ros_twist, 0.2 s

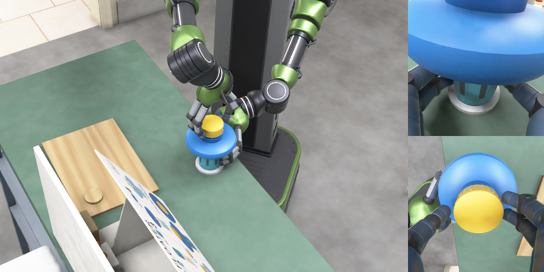R 613 86 1044, 0 0 -100, 82 -57 0, 61, tips 0 -40 146, 12 39 147, -12 39 147. L 607 84 934, 96 -17 -23, -17 -99 0, 49, tips 0 34 145, 12 -32 146, -12 -32 146. Base. Camera 1685 398 2145, -67 -21 -72, -32 95 3

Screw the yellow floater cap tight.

right_twist: {linear: {x: -0.001, y: 0.002, z: 0.000}, angular: {x: 0.00, y: 0.00, z: -0.01}}
right_gripper: {position: 0.061}
right_thumb: {thumb_x: 0.000, thumb_y: 0.011, thumb_z: 0.000}
right_index: {index_x: 0.000, index_y: -0.013, index_z: 0.000}
right_middle: {middle_x: 0.000, middle_y: -0.013, middle_z: 0.000}
left_twist: {linear: {x: 0.000, y: 0.000, z: 0.000}, angular: {x: 0.00, y: 0.00, z: 0.00}}
left_gripper: {position: 0.034}
left_thumb: {thumb_x: 0.000, thumb_y: 0.000, thumb_z: 0.000}
left_index: {index_x: 0.000, index_y: 0.000, index_z: 0.000}
left_middle: {middle_x: 0.000, middle_y: 0.000, middle_z: 0.000}
cmd_vel: {linear: {x: 0.000, y: 0.000}, angular: {z: 0.00}}
